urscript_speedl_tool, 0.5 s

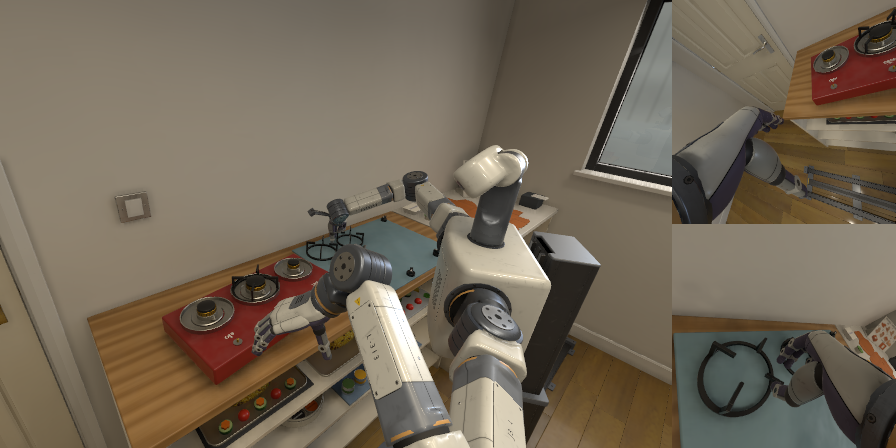R 27 666 1280, 1 99 11, 4 -11 99, 30, tips 15 25 124, 24 69 125, 6 69 125, -10 40 66, -21 39 60. L -45 463 450, 0 100 0, 98 0 -22, 96, tips 15 12 123, 21 -106 124, 4 -106 125, -13 -107 122, -28 -104 102. Base. Camera 754, 3 42 91, 100 -6 0

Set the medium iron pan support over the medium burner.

speedl(in_tool([0.000, -0.007, 0.056, 0.00, 0.00, 0.00]), a=5) # right
rq_move(213) # right
set_thumb([0.000, 0.012, 0.000]) # right
set_index([0.000, -0.019, 0.001]) # right
set_middle([0.000, -0.020, 0.000]) # right
set_ring([0.000, 0.000, 0.000]) # right
set_little([0.000, 0.000, 0.000]) # right
speedl(in_tool([0.000, 0.000, 0.000, 0.00, 0.00, 0.00]), a=5) # left
rq_move(0) # left
set_thumb([0.000, 0.000, 0.000]) # left
set_index([0.000, 0.000, 0.000]) # left
set_middle([0.000, 0.000, 0.000]) # left
set_ring([0.000, 0.000, 0.000]) # left
set_little([0.000, 0.000, 0.000]) # left
set_base([0.000, 0.000, 0.000])
